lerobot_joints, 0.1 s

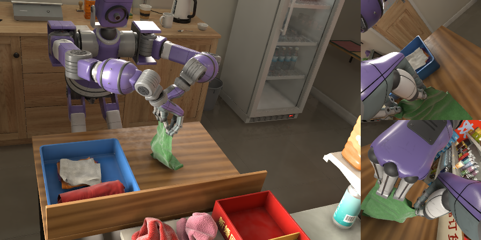R joints 131 2 -90 46 120 -67 -50, 618 111 186, 9 0 -100, 1 100 0, 0, tips 14 43 124, 23 54 127, 4 45 124, -12 47 121. L joints 121 47 -73 94 112 -75 -46, 530 114 187, 10 0 -99, 1 100 0, 0, tips 12 -37 126, 17 -50 125, 4 -51 127, -13 -47 121. Torso joints 339. Base. Camera 1634 -404 927, -75 41 -52, 39 91 16
{"right_j1.pos": 131.2, "right_j2.pos": 2.0, "right_j3.pos": -90.5, "right_j4.pos": 46.4, "right_j5.pos": 120.4, "right_j6.pos": -66.9, "right_j7.pos": -50.3, "right_grip.pos": 0, "right_thumb_x.pos": 14.2, "right_thumb_y.pos": 43.5, "right_thumb_z.pos": 124.3, "right_index_x.pos": 22.5, "right_index_y.pos": 54.2, "right_index_z.pos": 126.8, "right_middle_x.pos": 4.2, "right_middle_y.pos": 44.6, "right_middle_z.pos": 124.3, "right_ring_x.pos": -12.3, "right_ring_y.pos": 47.1, "right_ring_z.pos": 121.2, "left_j1.pos": 120.9, "left_j2.pos": 46.8, "left_j3.pos": -73.3, "left_j4.pos": 93.8, "left_j5.pos": 111.7, "left_j6.pos": -74.9, "left_j7.pos": -45.6, "left_grip.pos": 0, "left_thumb_x.pos": 11.7, "left_thumb_y.pos": -36.5, "left_thumb_z.pos": 125.8, "left_index_x.pos": 17.2, "left_index_y.pos": -50.4, "left_index_z.pos": 125.2, "left_middle_x.pos": 3.9, "left_middle_y.pos": -50.7, "left_middle_z.pos": 126.9, "left_ring_x.pos": -12.9, "left_ring_y.pos": -47.2, "left_ring_z.pos": 121.2, "t1.pos": 338.9, "forward.pos": 0.0, "left.pos": 0.0, "turn_left.pos": 0.0}

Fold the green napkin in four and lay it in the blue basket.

{"right_j1.pos": 132.8, "right_j2.pos": 2.9, "right_j3.pos": -89.1, "right_j4.pos": 45.3, "right_j5.pos": 120.8, "right_j6.pos": -69.8, "right_j7.pos": -50.9, "right_grip.pos": 0, "right_thumb_x.pos": 17.1, "right_thumb_y.pos": 62.7, "right_thumb_z.pos": 115.8, "right_index_x.pos": 20.1, "right_index_y.pos": 38.8, "right_index_z.pos": 120.7, "right_middle_x.pos": 4.9, "right_middle_y.pos": 40.5, "right_middle_z.pos": 122.4, "right_ring_x.pos": -12.3, "right_ring_y.pos": 46.9, "right_ring_z.pos": 121.1, "left_j1.pos": 123.3, "left_j2.pos": 44.2, "left_j3.pos": -72.7, "left_j4.pos": 92.0, "left_j5.pos": 112.2, "left_j6.pos": -76.6, "left_j7.pos": -43.6, "left_grip.pos": 0, "left_thumb_x.pos": 17.8, "left_thumb_y.pos": -64.3, "left_thumb_z.pos": 115.0, "left_index_x.pos": 19.3, "left_index_y.pos": -35.9, "left_index_z.pos": 120.1, "left_middle_x.pos": 4.7, "left_middle_y.pos": -41.8, "left_middle_z.pos": 122.4, "left_ring_x.pos": -12.9, "left_ring_y.pos": -47.0, "left_ring_z.pos": 121.1, "t1.pos": 340.2, "forward.pos": 0.0, "left.pos": 0.1, "turn_left.pos": 0.0}
